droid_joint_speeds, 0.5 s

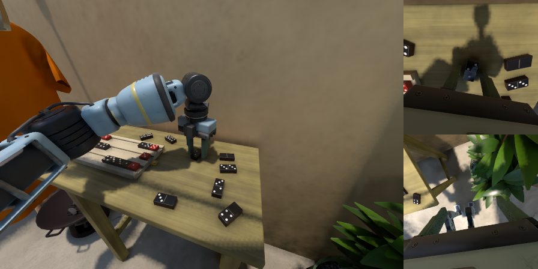R joints 161 43 -73 106 -61 115 -108, 484 -209 174, 0 0 -100, 0 -100 0, 110. L joints 142 32 -79 83 93 -104 -138, 647 188 20, 0 0 -100, -17 -99 0, 43. Torso joints 76. Base. Camera 313 34 296, 80 33 -50, 38 -92 0

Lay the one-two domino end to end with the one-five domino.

[0.00, 0.00, 0.00, 0.00, 0.00, 0.00, 0.00, 0.00, 0.01, 0.00, 0.01, -0.01, 0.01, -0.01, 0.00, 1.00, 0.000, 0.000, 0.000, 0.000]
